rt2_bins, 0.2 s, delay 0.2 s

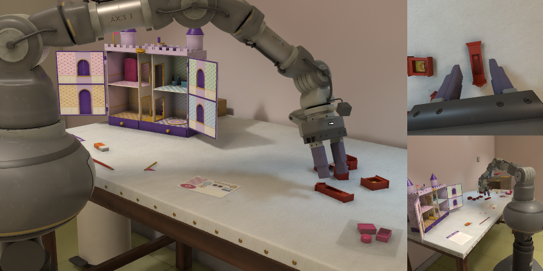R 681 -212 797, 7 -37 -93, -98 -19 0, 50. Camera -19 -1086 1165, 38 89 -26, 92 -39 1

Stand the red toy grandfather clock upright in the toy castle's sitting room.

0 128 128 120 128 128 127 119
